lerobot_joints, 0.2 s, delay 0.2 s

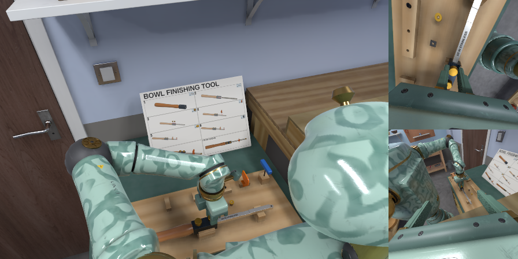R joints 19 68 22 121 -72 105 -76, 310 -269 1269, 1 91 -40, 100 1 4, 110. L joints 99 34 -115 120 -122 81 -9, 370 131 945, 0 0 -100, -95 -31 0, 20. Torso joints 378. Base. Camera -77 180 1664, 77 -2 -64, -5 -100 -3
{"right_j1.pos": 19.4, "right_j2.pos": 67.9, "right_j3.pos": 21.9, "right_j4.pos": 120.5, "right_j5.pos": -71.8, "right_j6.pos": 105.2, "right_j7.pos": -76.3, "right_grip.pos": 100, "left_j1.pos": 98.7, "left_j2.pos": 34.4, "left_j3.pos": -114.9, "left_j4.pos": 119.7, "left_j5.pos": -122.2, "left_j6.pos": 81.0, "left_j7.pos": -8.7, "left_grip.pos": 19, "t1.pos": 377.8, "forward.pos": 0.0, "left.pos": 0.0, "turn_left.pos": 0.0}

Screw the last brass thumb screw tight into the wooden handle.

{"right_j1.pos": 19.6, "right_j2.pos": 68.0, "right_j3.pos": 21.8, "right_j4.pos": 120.5, "right_j5.pos": -71.8, "right_j6.pos": 105.1, "right_j7.pos": -76.2, "right_grip.pos": 100, "left_j1.pos": 105.1, "left_j2.pos": 31.5, "left_j3.pos": -122.4, "left_j4.pos": 119.5, "left_j5.pos": -116.4, "left_j6.pos": 73.3, "left_j7.pos": -58.2, "left_grip.pos": 0, "t1.pos": 377.7, "forward.pos": 0.0, "left.pos": 0.0, "turn_left.pos": 0.0}
